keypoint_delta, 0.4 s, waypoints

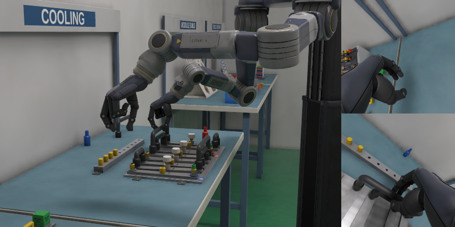R -38 347 1650, -3 100 0, -96 -3 27, 15, tips 15 31 125, 24 61 126, 7 61 126, -10 42 58, -22 41 52. L -130 242 1178, 0 100 0, 97 0 24, 26, tips 15 -26 124, 24 -67 126, 7 -68 126, -9 -40 65, -22 -38 59. Base. Camera 440, 0 18 98, 100 0 0

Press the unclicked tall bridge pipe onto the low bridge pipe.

R496520474528499494483500507t500490499i500513500m500513499r500499504l501497503 L500500500504500501496500499t500499500m500500500r500500500l500500500 B500500500
